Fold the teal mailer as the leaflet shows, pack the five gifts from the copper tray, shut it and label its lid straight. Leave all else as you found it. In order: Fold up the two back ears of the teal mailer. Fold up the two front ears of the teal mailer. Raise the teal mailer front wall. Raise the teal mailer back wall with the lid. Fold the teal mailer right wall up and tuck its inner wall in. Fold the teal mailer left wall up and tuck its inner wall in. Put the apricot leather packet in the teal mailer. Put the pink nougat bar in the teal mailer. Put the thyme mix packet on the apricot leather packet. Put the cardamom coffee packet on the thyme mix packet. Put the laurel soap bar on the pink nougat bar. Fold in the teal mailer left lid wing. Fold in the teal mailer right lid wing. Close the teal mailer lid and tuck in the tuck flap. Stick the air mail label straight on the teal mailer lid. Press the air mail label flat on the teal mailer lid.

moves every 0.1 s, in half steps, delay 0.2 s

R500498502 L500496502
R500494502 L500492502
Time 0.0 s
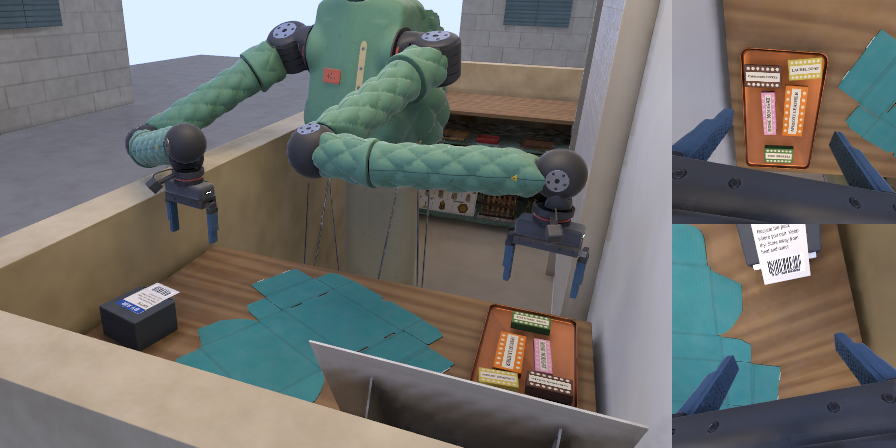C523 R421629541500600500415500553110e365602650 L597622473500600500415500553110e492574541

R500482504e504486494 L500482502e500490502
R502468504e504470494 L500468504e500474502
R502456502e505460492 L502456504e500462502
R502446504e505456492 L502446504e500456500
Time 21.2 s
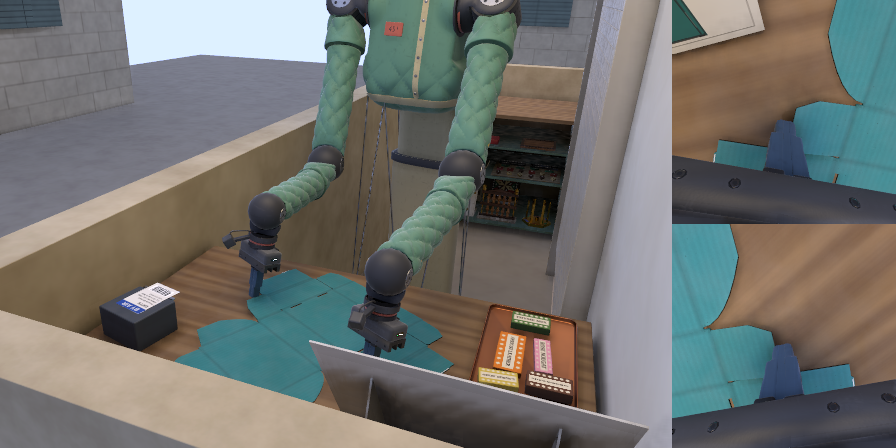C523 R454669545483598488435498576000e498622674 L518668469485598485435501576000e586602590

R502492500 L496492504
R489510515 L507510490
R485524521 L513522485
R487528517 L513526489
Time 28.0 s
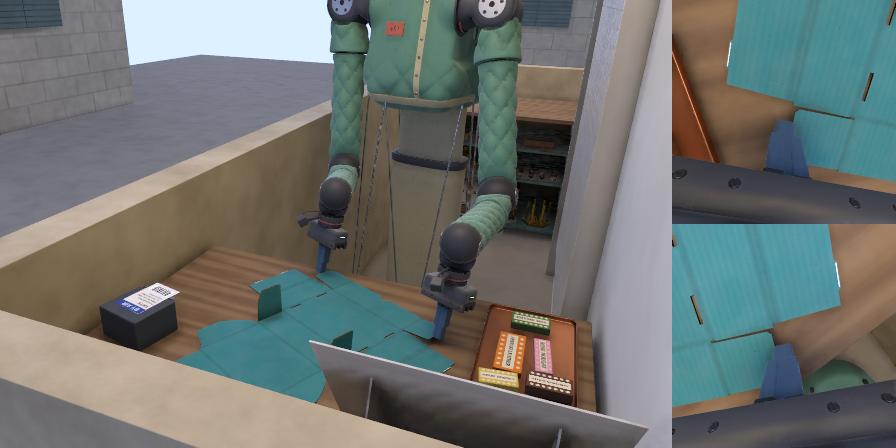C523 R494670580483598488435498576000e513638711 L560669504485598486435501576000e622631626

R511472487 L487476515
R502492500 L496492502
R489508515 L507508490
R485524521 L513522485
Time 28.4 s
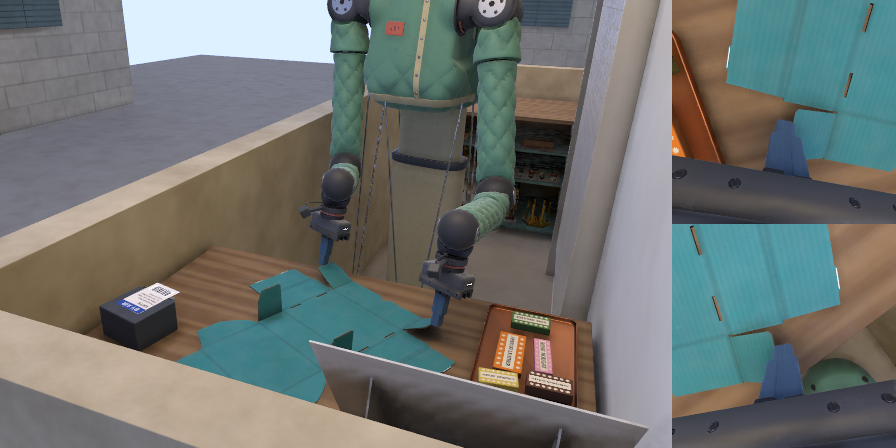C523 R496664578484598487435499576000e514637709 L558664506485598486435501576000e621631626

R487530519 L513526489
R495528510 L506526498
R500522502 L498522506
R508508494 L493508510
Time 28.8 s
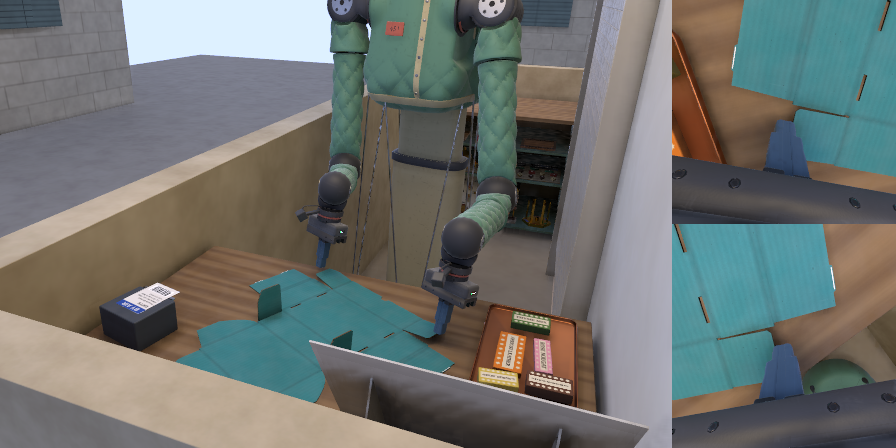C523 R493670581484598487435500576000e513638713 L561669503484598487435500576000e622630625

R511494489 L491494515
R511478487 L489476515
R513466485e496492470 L483468519
R521460477 L476462528
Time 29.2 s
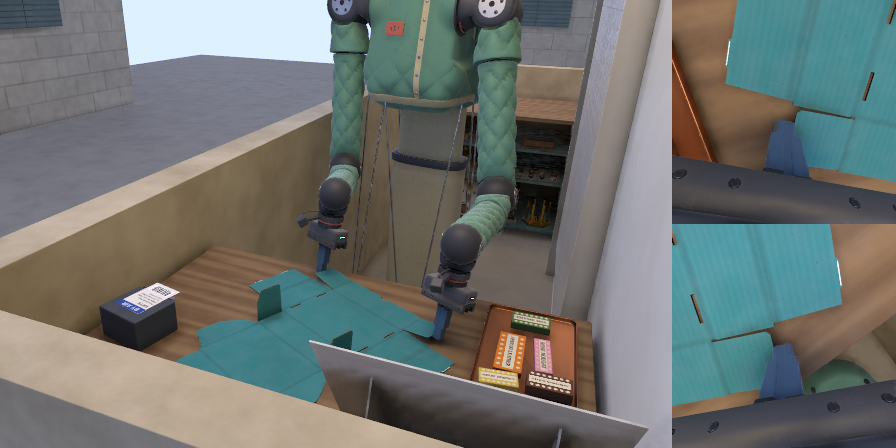C523 R495671580484598487435499576000e514638711 L560671504484598486435500576000e621631626

R528462468 L468462536
R541472455e505486448 L457474549
R550484443e482482441 L450490559
R548498443e472482444 L450500557
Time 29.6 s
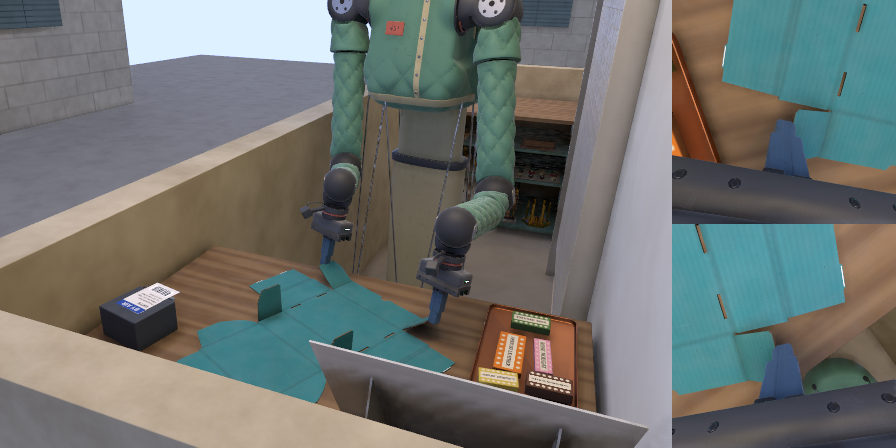C523 R498662575483598488435499576000e514636704 L556661509484598485434501575000e619632629

R539498453e465480448 L457496549
R536510462e481482455 L459508549
R532522468e501484460 L465520544
R528530474e496486466 L474530538
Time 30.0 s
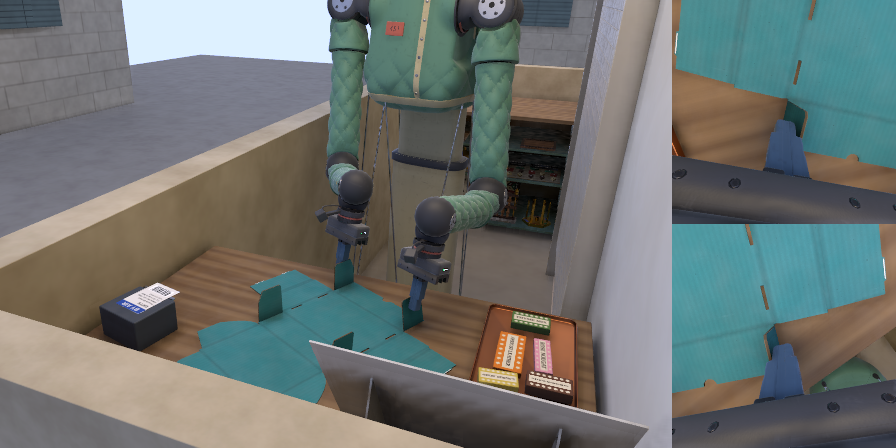C523 R508663563484598487435499576000e509632694 L546662520484598486435500576000e616634636

R521536481e492488472 L482536527
R509534489 L489534515
R506528494 L493526508
R500516500 L496514504
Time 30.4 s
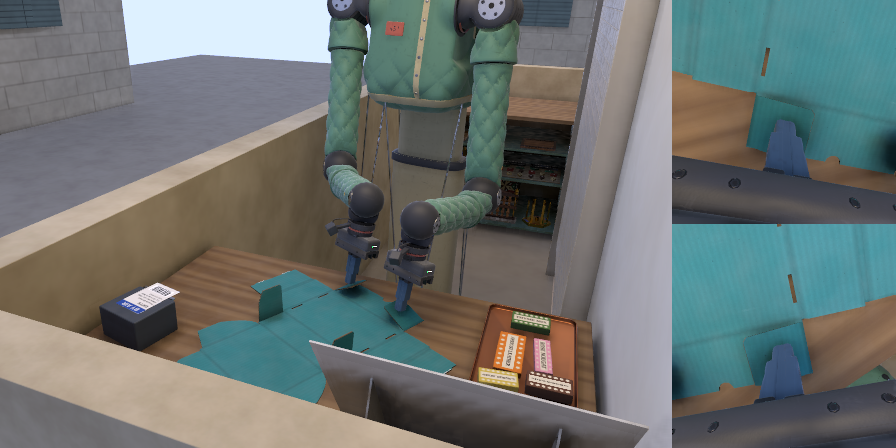C523 R514670558484598487435499576000e509631690 L540670527484598486435500576000e614636641

R498502502 L500502502
R493472510 L506472496
R487440517498500502500 L507440488
R489436515489500513500 L488438477e474486464
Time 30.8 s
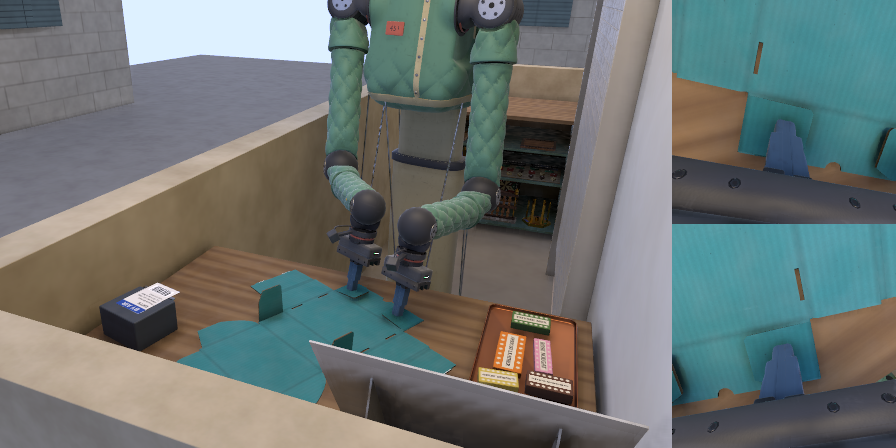C523 R514672557484598487435500576000e509631690 L540671527484598486435500576000e614636641

R495452508481500523500 L466460472
R496464506478500527500 L456478469
R496466504476500528530 L456484463
R496468506476500528500e475504522 L461496456
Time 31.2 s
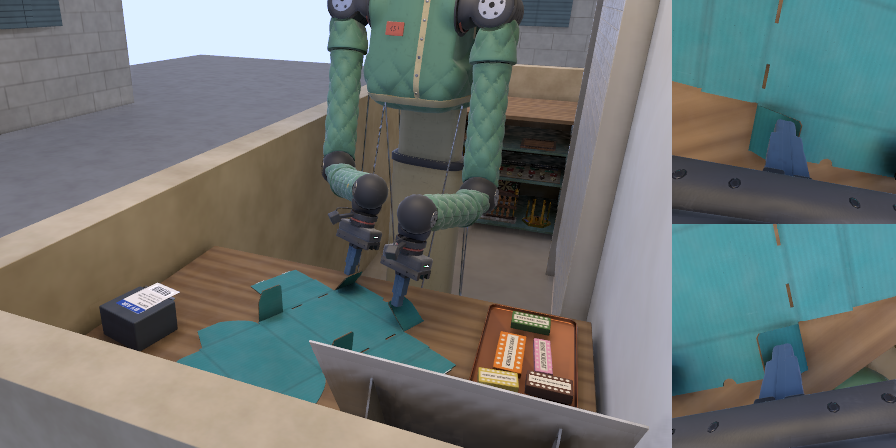C523 R512660559473594478435499576000e506633695 L536661521484598487435500576000e608633633

R497468510476500528500e473504522 L469506452500500500540
R491472517476500528500 L473512452498500500540
R489478521476500528500 L473514452498500500540
R487486523478500525500 L477512457500500500540
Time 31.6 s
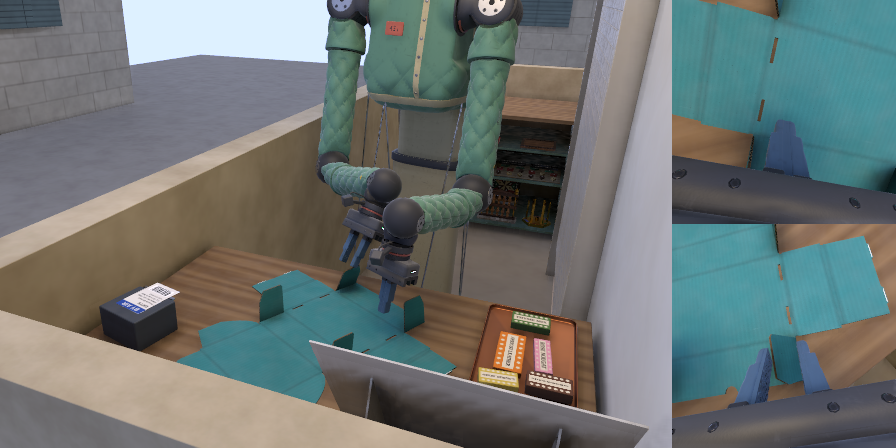C523 R511654560455581462435500576030e501634702 L528662510484598487435500576000e602628624

R487490523479500523500 L481510461500500500540
R487496521483500519500 L484510469498500500539
R491498517487500515500 L489506477
R495496510 L493502488
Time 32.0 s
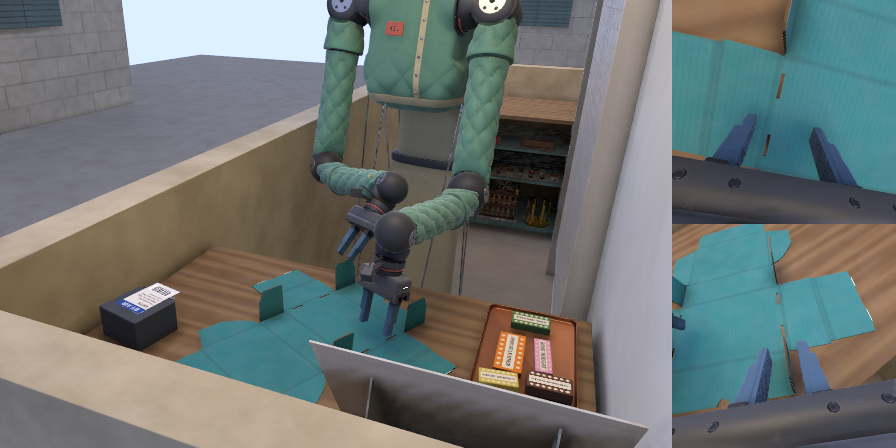C523 R509652565442564450435500576030e496636710 L524666501484598487435500576082e597623616

hold
hold
hold
R508516495500502500500e503496484 L502514496500502500500
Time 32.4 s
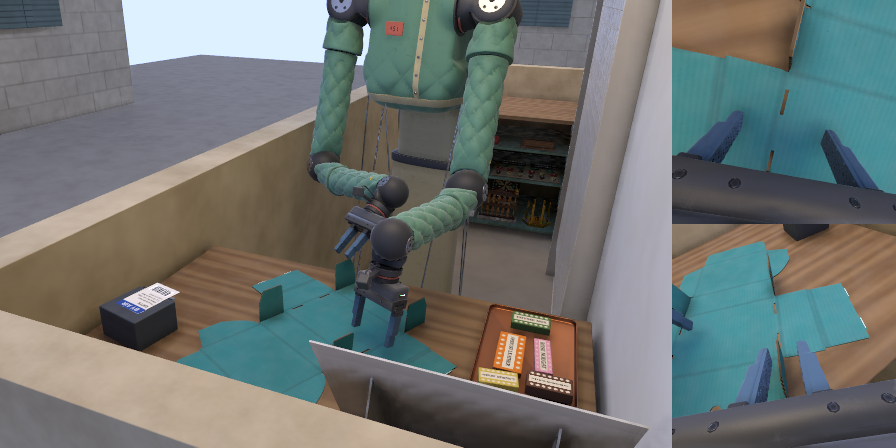C523 R508652566439559448435500576030e495636712 L523667498484598486435500576090e596622615

R513534491e511496479 L503532490500504500500
R510540493500502500500e511498485 L504534494
R504540500 L502526500
R500530504 L500520504
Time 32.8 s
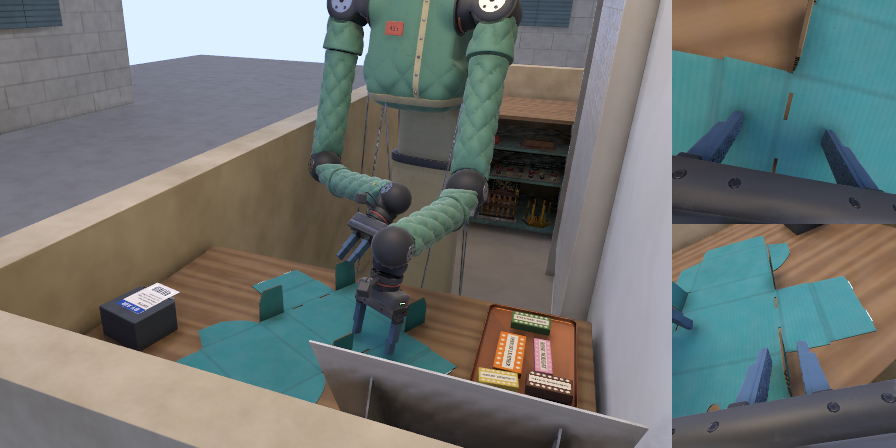C523 R510658565438559449436500577030e497636710 L523673496484598487436500577090e596622613

R498520504 L500522504
L500524504
hold
R498500498500500500500
